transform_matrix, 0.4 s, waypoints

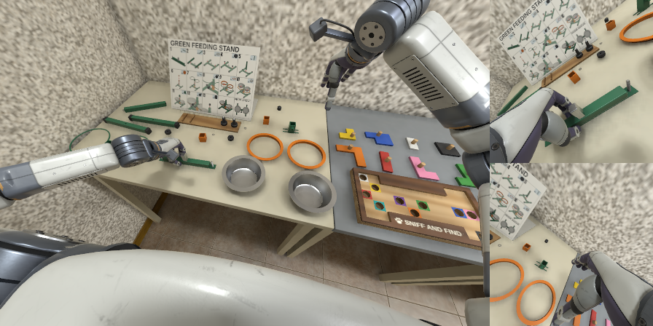R 614 -118 1118, 0 0 -100, 100 0 0, 96, tips 15 -12 123, 21 106 124, 4 106 125, -13 107 122, -28 104 102. L 464 349 867, 9 -6 -99, -100 -4 -9, 17, tips 16 -29 124, 24 -61 126, 7 -61 126, -10 -43 56, -22 -42 51. Base. Head 12 53. Camera 122 16 1392, 58 13 -80, 22 -98 0
right matrix: 0.001 1.000 -0.001 0.614 1.000 -0.001 0.000 -0.118 0.000 -0.001 -1.000 1.118; gripper: 0.096; thumb: 0.015 -0.012 0.123; index: 0.021 0.106 0.124; middle: 0.004 0.106 0.125; ring: -0.013 0.107 0.122; little: -0.028 0.104 0.102
left matrix: 0.030 -0.995 0.093 0.464 -0.998 -0.035 -0.058 0.349 0.061 -0.091 -0.994 0.867; gripper: 0.017; thumb: 0.016 -0.029 0.124; index: 0.024 -0.061 0.126; middle: 0.007 -0.061 0.126; ring: -0.010 -0.043 0.056; little: -0.022 -0.042 0.051
base: 0.000 0.000 0.000
head: 0.217 0.934

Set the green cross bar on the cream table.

left matrix: 0.030 -0.995 0.091 0.464 -0.998 -0.035 -0.059 0.349 0.062 -0.089 -0.994 0.867; gripper: 0.033; thumb: 0.016 -0.023 0.124; index: 0.024 -0.070 0.125; middle: 0.007 -0.071 0.126; ring: -0.010 -0.042 0.059; little: -0.022 -0.041 0.054
